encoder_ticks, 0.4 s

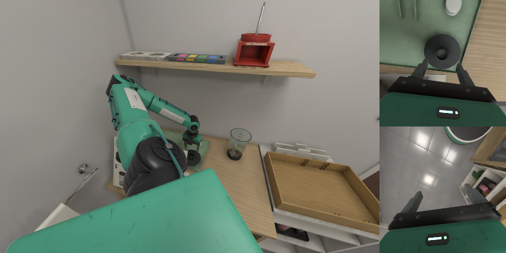R joints 29 67 -32 124 -107 100 -136, 442 -371 219, 0 0 -100, 0 100 0, 110. L joints 59 103 -97 114 81 -55 -122, 301 594 110, -2 0 -100, 70 -71 -1, 72. Torso joints 765. Base. Head 68 39. Camera 84 81 748, 28 72 -63, 93 -37 0
2380,2811,1679,3459,828,3186,505,110,2725,3218,950,3342,2966,1422,659,72,765,0,0,2048,2827,2491

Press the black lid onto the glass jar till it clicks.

2380,2811,1679,3460,828,3186,505,110,2706,3209,928,3330,2953,1460,662,72,765,0,0,2048,2826,2491
